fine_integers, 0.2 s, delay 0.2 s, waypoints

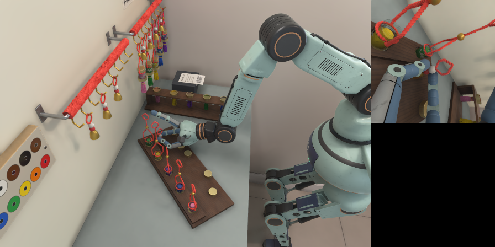R 625 145 835, 95 3 -31, 18 -86 48, 78, tips 0 -14 147, 97 55 127, -14 8 147. Base. Camera 379 804 1564, 16 -70 -69, -97 -23 0
62548,14454,83474,22427,6427,16458,7846,0,-1428,14689,9705,5543,12738,-1356,780,14725,0,0,0

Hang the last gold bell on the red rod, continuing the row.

62551,14455,84551,22421,6320,16413,6203,0,-1177,14546,9806,5597,12623,-875,463,14507,0,0,0
